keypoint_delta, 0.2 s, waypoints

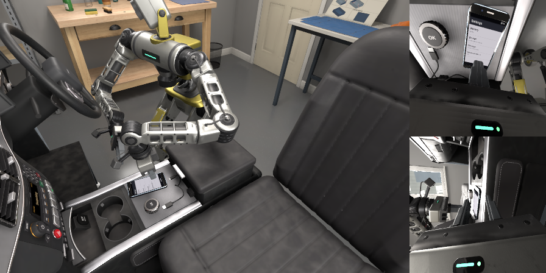R -314 646 621, 31 29 -91, -40 90 15, 35. L -177 643 537, 16 99 6, -38 0 93, 0. Base. Camera 751, 1 65 76, 100 -2 0

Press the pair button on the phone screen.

R500500500 L501520500499500504503500496 B500500500
